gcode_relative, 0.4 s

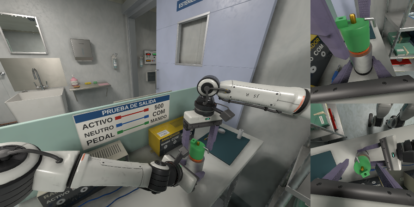R 453 -293 1025, 0 -1 -100, 6 100 -1, 100. L 453 -291 915, 33 -76 -56, -92 -40 0, 67. Base. Camera 159 -27 1368, 89 -27 -38, -29 -96 0

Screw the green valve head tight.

T1 G91 G1 X0.5 Y-0.1 Z0.5 A0.4 B0.3 C34.6 S56.1
T2 G91 G1 X0.0 Y0.0 Z0.0 A0.0 B0.0 C0.0 S59.4
